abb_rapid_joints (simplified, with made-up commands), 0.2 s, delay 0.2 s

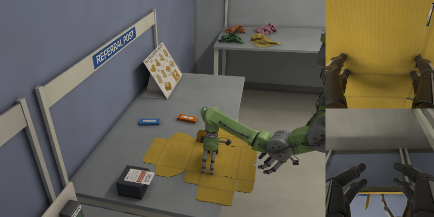R joints -67 -43 22 112 113 90 136, 313 -50 775, 68 -1 -74, 1 100 -1, 55, tips 18 -35 146, 18 36 147, -18 36 147, -18 -36 146. L joints -19 22 20 63 134 129 62, 559 29 814, 2 -1 -100, 1 100 -1, 126, tips 18 77 145, 18 -74 146, -18 -73 147, -18 76 146. Torso joints 698. Base. Camera 394 1183 1763, 28 -83 -49, -96 -29 -6
T_ROB_R: MoveAbsJ [-66.8,-43.5,22.5,111.6,113.1,90.1,135.6], v10, fine, tool0;
T_ROB_R: g_MoveTo 54.6;
T_ROB_R: Set_thumb [18.4,-35.0,146.3];
T_ROB_R: Set_index [18.4,35.6,146.6];
T_ROB_R: Set_middle [-18.4,35.6,146.6];
T_ROB_R: Set_ring [-18.4,-35.6,146.3];
T_ROB_L: MoveAbsJ [-19.2,21.7,19.7,62.5,133.6,129.3,62.2], v10, fine, tool0;
T_ROB_L: g_MoveTo 126.1;
T_ROB_L: Set_thumb [18.3,76.6,145.2];
T_ROB_L: Set_index [18.4,-73.9,146.3];
T_ROB_L: Set_middle [-18.4,-73.0,146.7];
T_ROB_L: Set_ring [-18.4,75.8,145.8];
Set_torso [697.8];
Set_base [0.0,0.0,0.0];

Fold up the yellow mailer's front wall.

T_ROB_R: MoveAbsJ [-56.2,-42.1,25.3,113.0,118.9,87.3,124.4], v300, fine, tool0;
T_ROB_R: g_MoveTo 54.5;
T_ROB_R: Set_thumb [18.4,-35.2,146.3];
T_ROB_R: Set_index [18.4,35.9,146.7];
T_ROB_R: Set_middle [-18.4,35.9,146.7];
T_ROB_R: Set_ring [-18.4,-35.9,146.3];
T_ROB_L: MoveAbsJ [-19.3,21.6,17.5,62.0,135.7,126.1,64.5], v80, fine, tool0;
T_ROB_L: g_MoveTo 119.5;
T_ROB_L: Set_thumb [19.3,70.3,148.5];
T_ROB_L: Set_index [18.4,-74.2,146.5];
T_ROB_L: Set_middle [-18.4,-75.1,145.7];
T_ROB_L: Set_ring [-18.4,72.4,147.8];
Set_torso [696.1];
Set_base [-0.1,0.0,0.0];
